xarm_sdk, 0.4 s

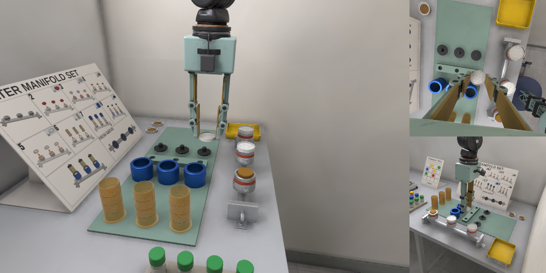R 659 -335 126, 2 -2 -100, -100 -1 -2, 47. Camera 581 267 389, 13 -90 -43, -99 -15 2
arm.set_servo_cartesian([659.0, -334.8, 125.8, -179.1, -0.9, -89.5])
arm.set_gripper_position(229)

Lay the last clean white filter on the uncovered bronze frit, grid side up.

arm.set_servo_cartesian([601.9, -256.6, 138.1, -180.0, -0.1, -89.5])
arm.set_gripper_position(216)
